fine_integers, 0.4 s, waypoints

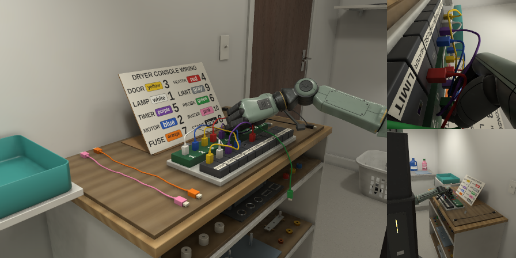R 230 -597 928, -1 -78 -63, 95 -20 23, 11, tips 20 35 148, 20 78 150, 8 52 87, -13 48 80. Base. Camera 1099 -76 1267, -74 -59 -32, -62 79 0
22998,-59714,92792,18964,13788,-6638,1130,2004,3485,14839,2044,7836,15028,805,5214,8689,-1329,4833,7979,0,0,0

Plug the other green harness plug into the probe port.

22953,-56741,97372,18295,13181,-7198,1242,2059,3437,14890,2025,7762,15058,805,5214,8989,-1332,4832,7996,3,0,2
